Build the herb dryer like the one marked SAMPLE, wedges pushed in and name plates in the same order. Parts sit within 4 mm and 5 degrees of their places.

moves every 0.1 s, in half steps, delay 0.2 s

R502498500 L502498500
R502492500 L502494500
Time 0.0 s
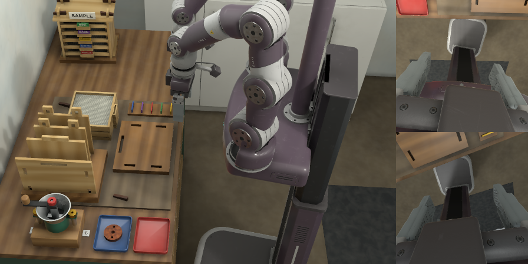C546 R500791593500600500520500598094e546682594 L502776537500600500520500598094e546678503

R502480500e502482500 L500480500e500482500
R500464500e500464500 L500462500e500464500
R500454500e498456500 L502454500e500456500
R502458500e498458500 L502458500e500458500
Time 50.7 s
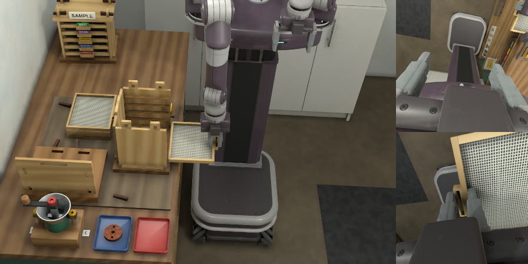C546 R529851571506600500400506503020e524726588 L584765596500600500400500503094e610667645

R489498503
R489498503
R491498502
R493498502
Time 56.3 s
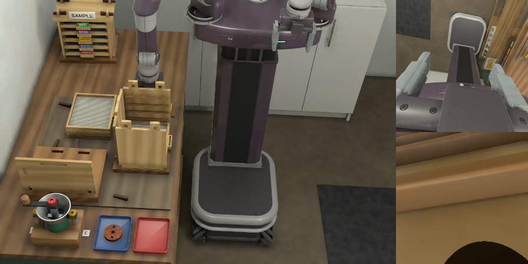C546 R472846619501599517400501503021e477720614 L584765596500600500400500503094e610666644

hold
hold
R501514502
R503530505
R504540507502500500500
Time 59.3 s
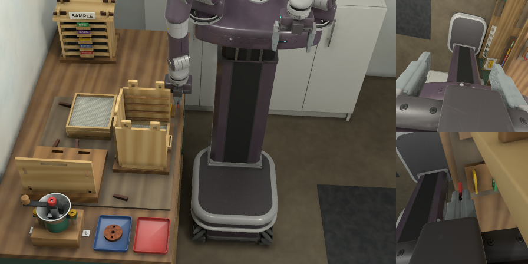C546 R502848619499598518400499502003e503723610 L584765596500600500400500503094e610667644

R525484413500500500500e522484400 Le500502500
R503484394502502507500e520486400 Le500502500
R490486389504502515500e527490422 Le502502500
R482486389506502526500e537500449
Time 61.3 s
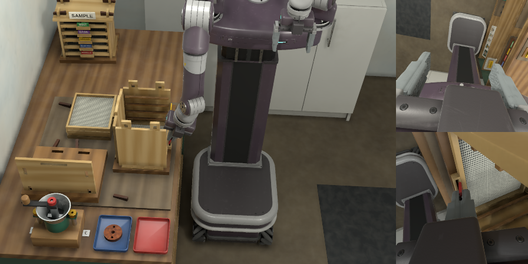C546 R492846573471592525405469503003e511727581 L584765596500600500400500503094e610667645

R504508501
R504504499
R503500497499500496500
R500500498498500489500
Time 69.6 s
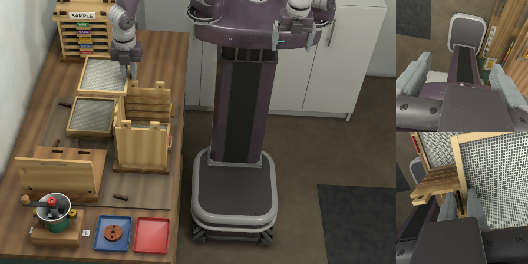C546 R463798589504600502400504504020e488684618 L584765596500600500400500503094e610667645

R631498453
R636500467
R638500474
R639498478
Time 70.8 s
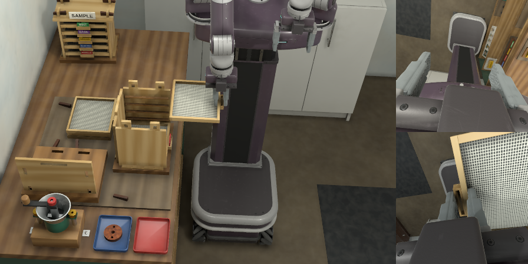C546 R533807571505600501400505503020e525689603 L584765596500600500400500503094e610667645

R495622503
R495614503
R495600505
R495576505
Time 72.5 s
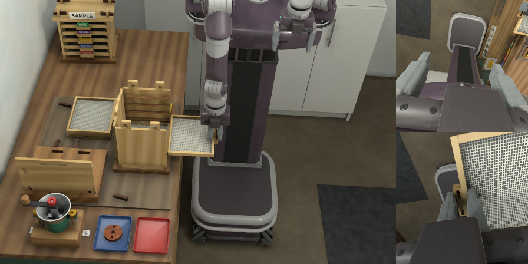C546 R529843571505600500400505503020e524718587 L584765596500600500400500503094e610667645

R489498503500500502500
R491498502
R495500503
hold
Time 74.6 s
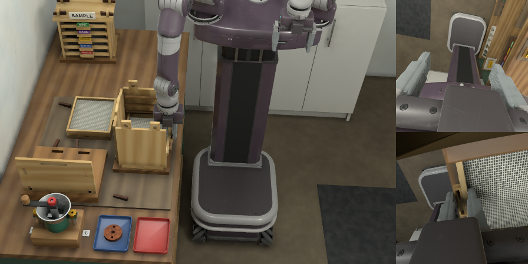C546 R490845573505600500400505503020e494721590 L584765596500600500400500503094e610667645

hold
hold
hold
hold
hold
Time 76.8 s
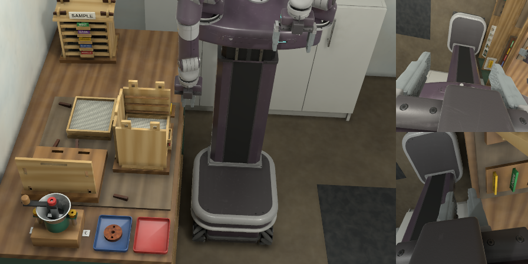C546 R502847619501599516400501503021e502721611 L584765596500600500400500503094e610667645

R383496500e406498512 Le500500498
R379494498
R381494500
R387494499
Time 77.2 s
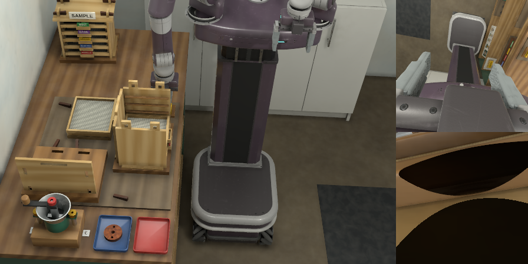C546 R479847620502599516400501503021e482721614 L584765596500600500400500503094e610667645

R395496499
R418496499
R445496499
R473496500
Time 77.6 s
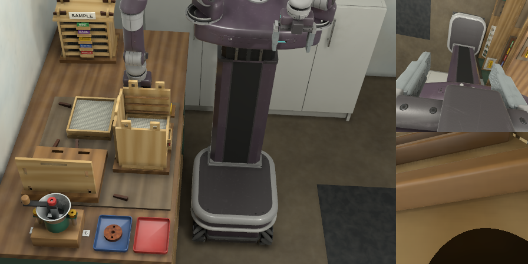C546 R458846619502599517400501503021e465721615 L584765596500600500400500503094e610667645

hold
hold
hold
R501516502
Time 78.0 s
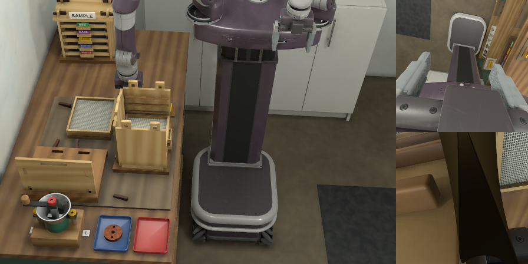C546 R454846619501599517400500503021e463721615 L584765596500600500400500503094e610667645

R501532506
R502540509
R502540507
R503532505
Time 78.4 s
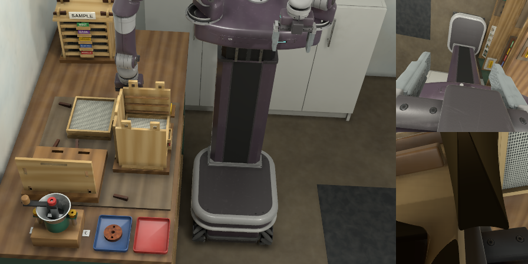C546 R454852620501598517400501503021e462726616 L584765596500600500400500503094e610667645

R503524505
R503520505
R503518505
hold
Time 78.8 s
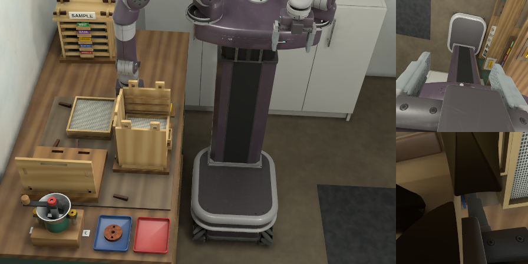C546 R454858621501598517400501503021e462733616 L584765596500600500400500503094e610667645

R501502502
hold
R502498500500500500480
R502498500
hold
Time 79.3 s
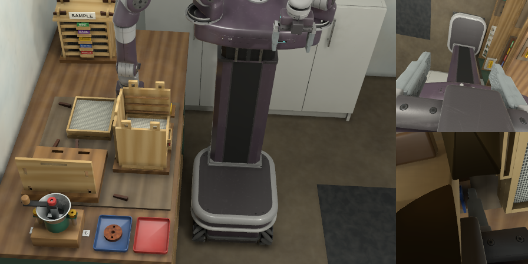C546 R454860621501598517400500503021e462734616 L584765596500600500400500503094e610667645

hold
hold
hold
R501480502
R504462501
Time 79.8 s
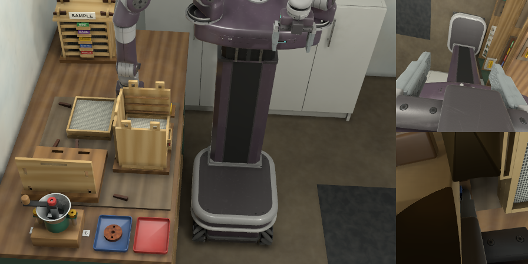C546 R454860621501598517400500503003e462734616 L584765596500600500400500503094e610667645

R516456500
R535460500
R564474501
R588486501
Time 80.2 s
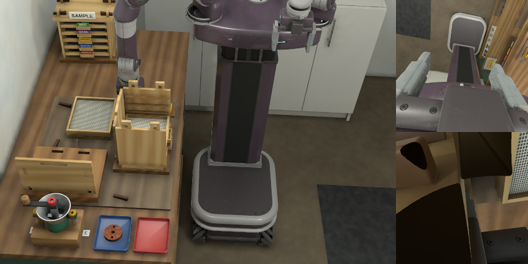C546 R456853621501599517400500503003e465726617 L584765596500600500400500503094e610667645

R607492499
R613494499
R615494499
R615494499
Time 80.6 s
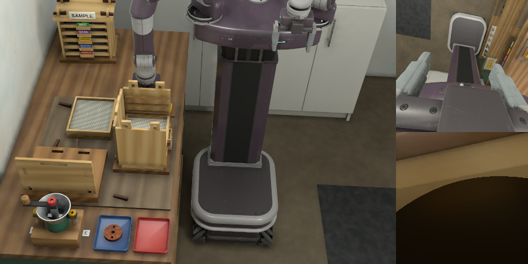C546 R475850621500598518400499503003e482724615 L584765596500600500400500503094e610667645

R613494499e584494477
R607494493e580494466 Le499498498
R586492476e566492450 Le500502500
R561488451e549488432 Le501506502
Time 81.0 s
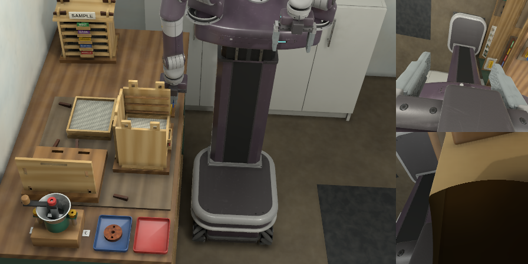C546 R498848621499598518400499503003e502722611 L584765596500600500400500503094e610666644

R535482422500500498500e528484410 Le501504502
R512478400501500502500e517478397 Le500504500
R495474394502500511500e519476406 Le500504500
R486468396503502521500
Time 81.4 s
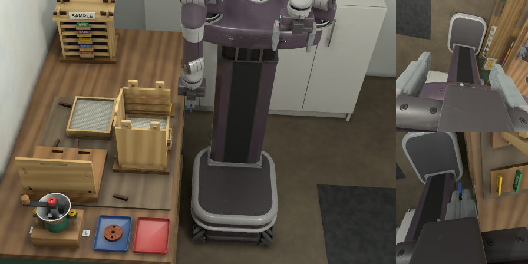C546 R509845608500598518400499503003e510719594 L584765596500600500400500503094e610667645

R480462396508502529500
R477460406509500533500
R471470423506500528500
R465482440503500521500
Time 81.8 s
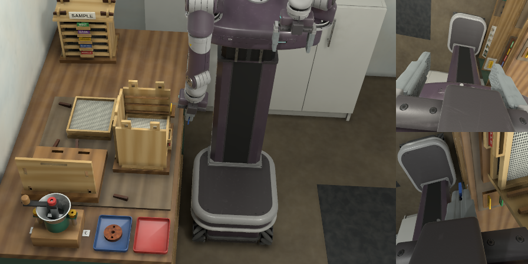C546 R506838586484596522401483503003e516714583 L584765595500600500400500503094e610668645

R456498461503500513500
R452508476500500508500
R456514487499500504500
R465512493
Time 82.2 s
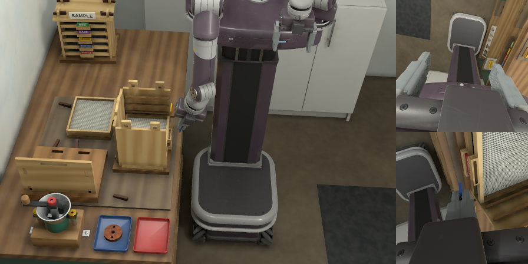C546 R498836575472592525405470503003e514717581 L584765596500600500400500503094e610668645

R480506497
hold
hold
R501498502
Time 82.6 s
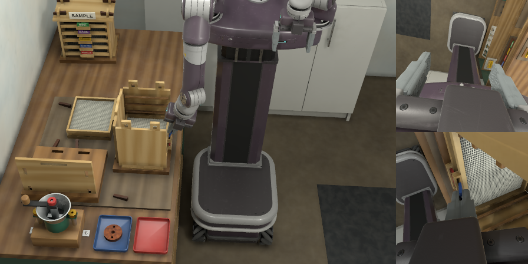C546 R492838573471592525405469503003e511719580 L584765596500600500400500503094e610668645

hold
hold
R500500502
R500504502500502500500
R500506502
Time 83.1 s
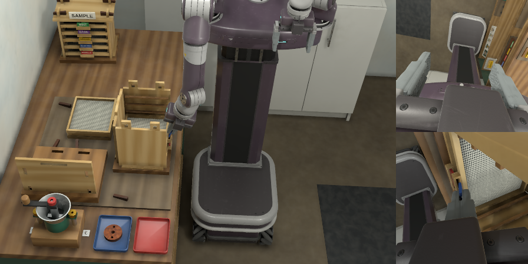C546 R492838573471592525405469503003e511719580 L584765596500600500400500503094e610668645

R502506500
R505504497
R505502497499500496500
R502500499498498489500
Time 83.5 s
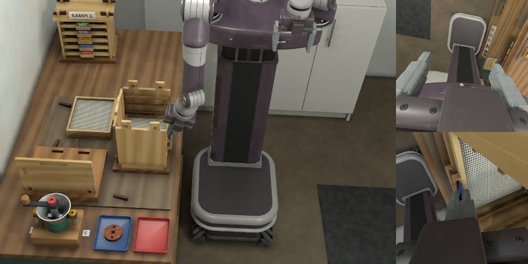C546 R492840573471592525405469503003e511721580 L584765596500600500400500503094e610668645

R500502502496498483500
R497502503494500476500
R495502505494500474500
R495502503492500473500
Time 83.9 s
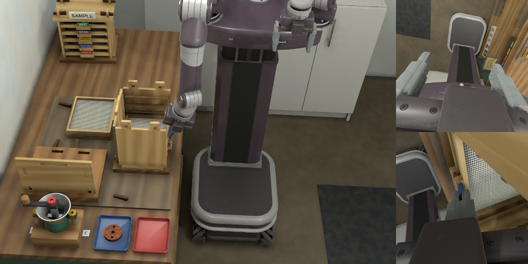C546 R492840573479595524403478503003e506719580 L584765596500600500400500503094e610668645

R497504503492500475500
R497504503493498480500
R498506501497498489500
R499506504
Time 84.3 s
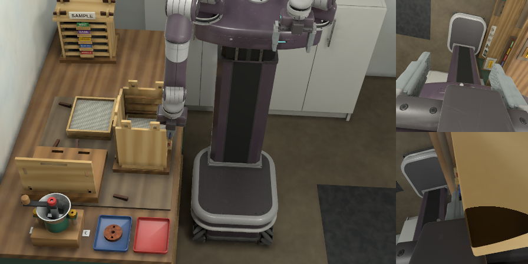C546 R491841573497598518400497504003e497718582 L584765596500600500400500503094e610668645

R501502504500500500500
R501500502500500500515
hold
hold
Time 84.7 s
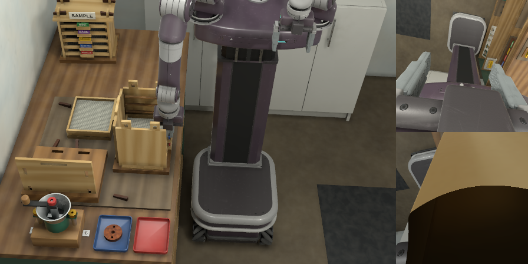C546 R491842573500598518400500503004e496719582 L584765596500600500400500503094e610668645

hold
hold
hold
R503478503
R505454503500500500516
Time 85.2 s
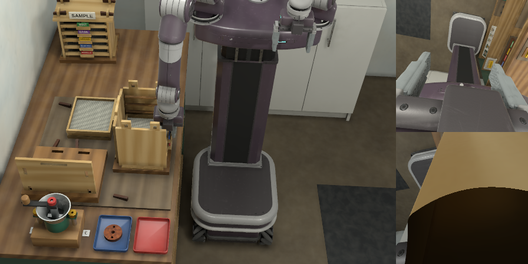C546 R491842573501598518400500503018e496719582 L584765596500600500400500503094e610668645

R505426505498500500500
R501406506
R498386508498500501500
R496374509496500501500
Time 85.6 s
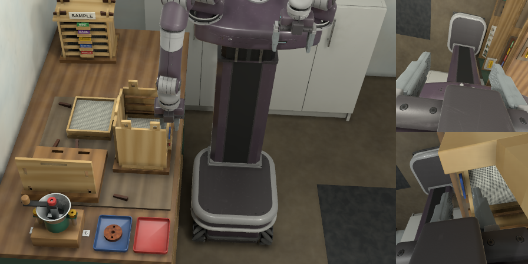C546 R491829574501599517400500503034e498707587 L584765596500600500400500503094e610668645

R489382512496500499500
R479402518499500498500
R454434528499500498500
R429462540497500495500
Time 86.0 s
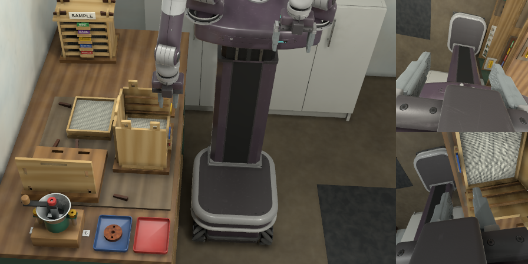C546 R489805576500599513400500503034e500688601 L584765596500600500400500503094e610668645

R405482553495500495500
R389494560495500495500
R384498563497500495500
R384500564497500495500
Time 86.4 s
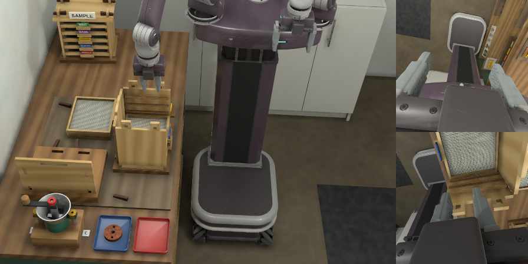C546 R470800586505599509400504503034e489685611 L584765596500600500400500503094e610668645

R386500563495500495500
R391506560495500495500
R409524552495500497500
R431546539497500497500
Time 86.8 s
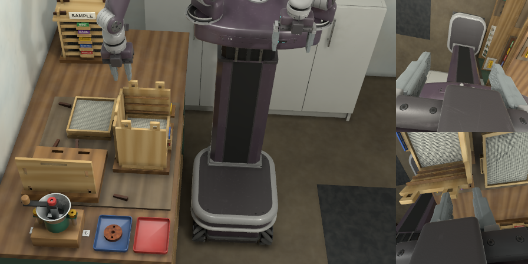C546 R446800598510599506401510503034e474688619 L584765596500600500400500503094e610668645

R459578523497500497500
R481604510495500495500
R495620503495502495500
R502624500495502497500
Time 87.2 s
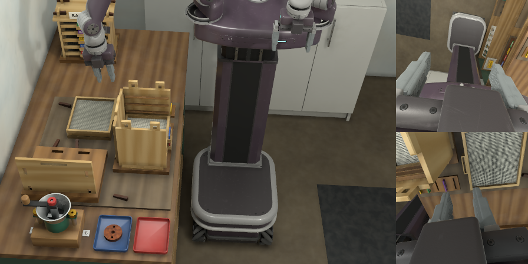C546 R436816604515599502401515503034e461701620 L584765596500600500400500503094e610668645

R508612502496500499500
R510592502
R512568501498500501500
R510546500
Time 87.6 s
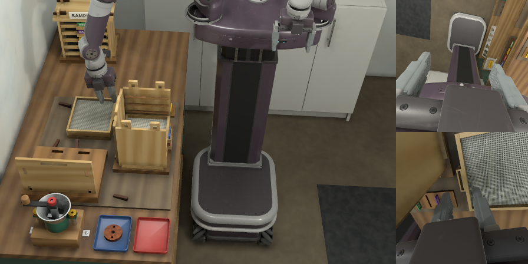C546 R437839604518598500402518503034e453719617 L584765596500600500400500503094e610668645

R506522501
R502506500
hold
hold
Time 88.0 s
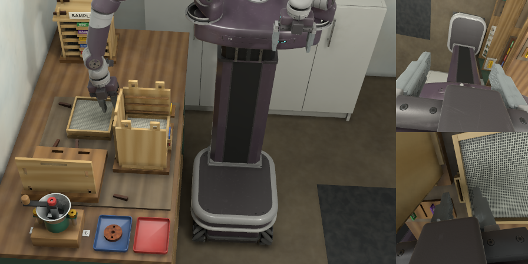C546 R438845604517599499402517503034e451725616 L584765596500600500400500503094e610668645

R506514501
R510530500
R510534500
R506530499500500500500
R506524501
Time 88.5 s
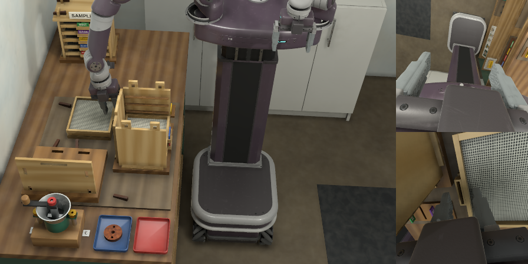C546 R439850604517598499402517503034e451729616 L584765596500600500400500503094e610668645

R506520501
R504512501
hold
R504502501500500500466
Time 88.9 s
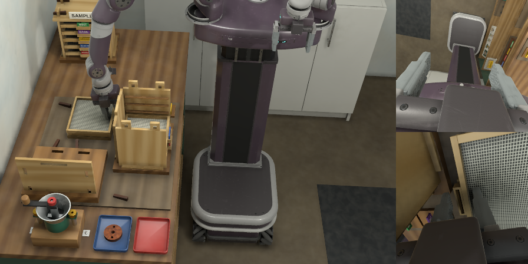C546 R440855603518598500402518503034e450733615 L584765596500600500400500503094e610668645

hold
hold
hold
hold
